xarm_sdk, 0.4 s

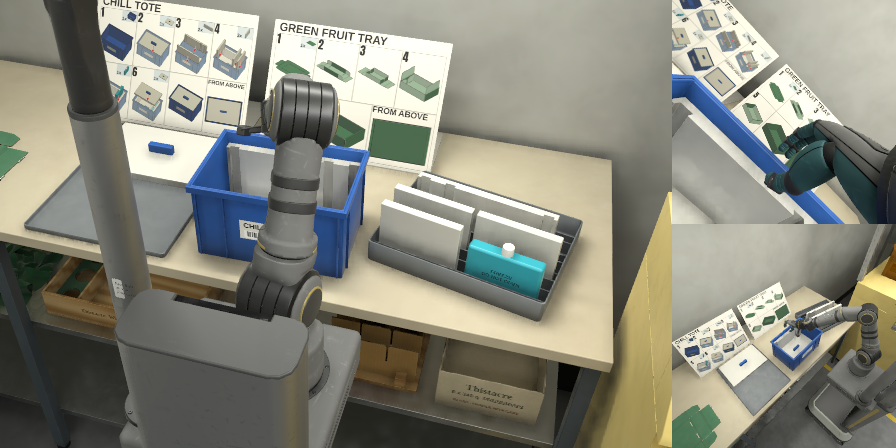R 559 141 1038, 28 4 -96, 96 3 28, 33, tips 13 22 105, 17 69 105, 3 68 106. Base. Camera -670 -269 1885, 75 19 -63, 27 -96 2
arm.set_servo_cartesian([558.9, 141.0, 1038.1, 163.8, -1.8, 92.4])
arm.set_gripper_position(353)
arm.move_thumb(12.9, 22.5, 104.7)
arm.move_index(17.5, 68.6, 105.3)
arm.move_middle(3.3, 68.4, 105.5)
base.move(0.0, 0.0, 0.0)

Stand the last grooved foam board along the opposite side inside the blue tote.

arm.set_servo_cartesian([560.9, 46.2, 1075.1, 170.1, -1.8, 88.9])
arm.set_gripper_position(375)
arm.move_thumb(12.9, 15.5, 104.7)
arm.move_index(17.5, 63.6, 105.3)
arm.move_middle(3.3, 63.4, 105.5)
